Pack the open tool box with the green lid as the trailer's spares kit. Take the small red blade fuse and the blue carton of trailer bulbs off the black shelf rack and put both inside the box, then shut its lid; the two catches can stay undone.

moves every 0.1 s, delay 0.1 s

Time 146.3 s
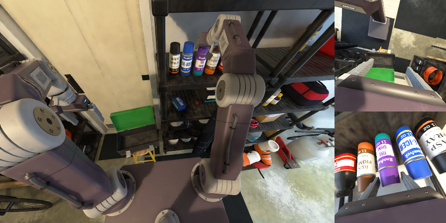C552 R551570420502557582400499503070e545553304 L405614320500600500401500489110e440542267 E494552

R500503488
R500502478
R500501467500501501500
R500502459500503503500
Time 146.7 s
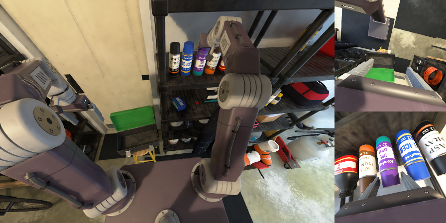C552 R550571416502557582400499503070e545550298 L405615320500600500401500489110e440542267 E494552

R501506457499507508500
R502509461497510513500
R502511468496511515500
R503511474496512515500
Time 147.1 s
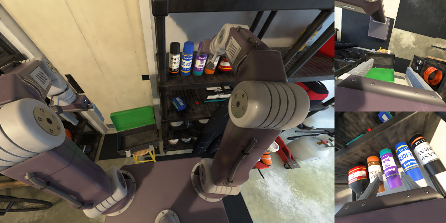C552 R551572400503558582402488513070e544543282 L405614321500600500401500489110e440542268 E494552

R503511476497512514500
R503511476497512514500
R502511476497513514500
R502510478497512513500
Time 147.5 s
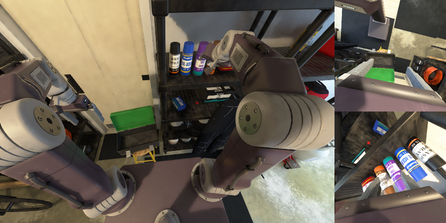C552 R552576389505562579410468530070e543541272 L405615320500600500401500489110e440542267 E494552

R502509481497511511500
R502508484497509510500
R502507488498507508500
R502505492499505505500
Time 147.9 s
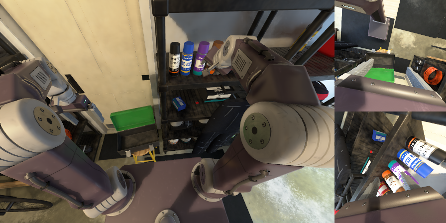C552 R553580381506565575423455545070e542540267 L405614321500600500401500489110e440542268 E494552

R501504495
R500502498
hold
hold
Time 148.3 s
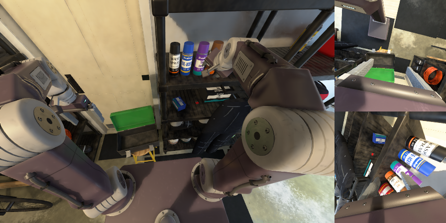C552 R553581379507566575427452549070e542540265 L405614321500600500401500489110e440542268 E494552

hold
hold
R501501501
hold
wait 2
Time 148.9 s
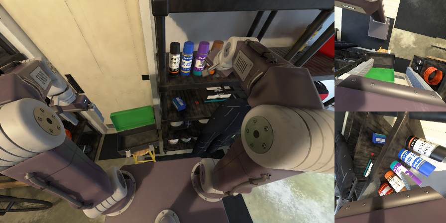C552 R553581380507566574427452549070e542540266 L405614321500600500401500489110e440542268 E494552

hold
R500503500 L501503499
R500507500e500505502 L501507499e500505499
R500511499e500510501 L500511500e500510499
R501514499e500514501 L500514500e500514499
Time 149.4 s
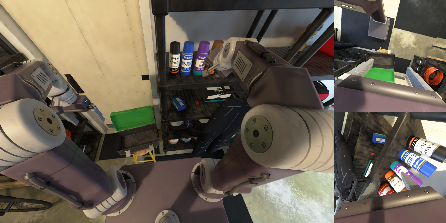C552 R553581380507566574427452549070e542540266 L406615321500600500401500489110e440542268 E494552

R501516499e500516501 L500516500e501516499
R500520499e500519501 L501520499e501519499
R500524499e500521501 L501523499e501521499
R500527499e500522501 L500526499e500521499
